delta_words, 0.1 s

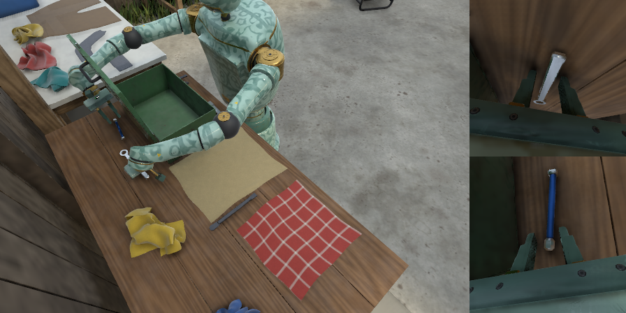R -559 833 830, 47 80 -37, -71 9 -70, 36. L -385 848 567, -36 85 37, -71 1 -71, 36. Base. Camera 863, -2 81 59, 100 2 0

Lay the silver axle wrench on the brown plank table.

R right 1 down 4 near 2 L down 1 open 1 B500500500
